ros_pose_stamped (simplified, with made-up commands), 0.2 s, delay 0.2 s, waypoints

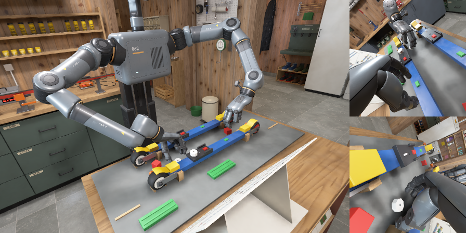R 459 -97 54, 41 10 -91, -23 97 0, 63, tips 17 6 124, 27 86 125, 6 86 125, -13 41 66. L 525 190 138, 0 0 -100, 1 100 0, 44, tips 17 -17 124, 26 -77 124, 6 -77 124, -13 -40 66. Base. Camera 1001 -462 576, -74 50 -45, 59 81 -6
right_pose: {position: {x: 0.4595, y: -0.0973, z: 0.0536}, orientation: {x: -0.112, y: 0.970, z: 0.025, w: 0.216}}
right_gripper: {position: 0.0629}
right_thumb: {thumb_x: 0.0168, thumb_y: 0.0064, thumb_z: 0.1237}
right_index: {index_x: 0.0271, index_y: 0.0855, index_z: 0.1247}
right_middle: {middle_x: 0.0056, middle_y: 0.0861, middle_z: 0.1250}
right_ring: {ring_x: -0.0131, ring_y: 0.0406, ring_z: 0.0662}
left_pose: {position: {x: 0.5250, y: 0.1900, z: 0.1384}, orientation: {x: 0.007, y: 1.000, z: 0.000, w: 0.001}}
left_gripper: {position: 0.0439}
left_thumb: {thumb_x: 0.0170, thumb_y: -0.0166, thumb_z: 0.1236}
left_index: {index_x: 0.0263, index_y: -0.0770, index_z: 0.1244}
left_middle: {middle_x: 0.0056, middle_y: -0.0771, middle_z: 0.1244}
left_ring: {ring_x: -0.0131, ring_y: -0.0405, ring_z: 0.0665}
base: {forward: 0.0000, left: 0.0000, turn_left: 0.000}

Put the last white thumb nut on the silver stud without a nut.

right_pose: {position: {x: 0.4603, y: -0.0977, z: 0.0348}, orientation: {x: -0.111, y: 0.970, z: 0.026, w: 0.213}}
right_gripper: {position: 0.0433}
right_thumb: {thumb_x: 0.0168, thumb_y: 0.0175, thumb_z: 0.1237}
right_index: {index_x: 0.0261, index_y: 0.0735, index_z: 0.1247}
right_middle: {middle_x: 0.0056, middle_y: 0.0740, middle_z: 0.1250}
right_ring: {ring_x: -0.0133, ring_y: 0.0405, ring_z: 0.0663}
left_pose: {position: {x: 0.5251, y: 0.1894, z: 0.1384}, orientation: {x: 0.010, y: 1.000, z: 0.000, w: 0.000}}
left_gripper: {position: 0.0433}
left_thumb: {thumb_x: 0.0183, thumb_y: -0.0165, thumb_z: 0.1235}
left_index: {index_x: 0.0265, index_y: -0.0775, index_z: 0.1244}
left_middle: {middle_x: 0.0056, middle_y: -0.0765, middle_z: 0.1243}
left_ring: {ring_x: -0.0132, ring_y: -0.0405, ring_z: 0.0666}
base: {forward: 0.0001, left: 0.0000, turn_left: 0.000}
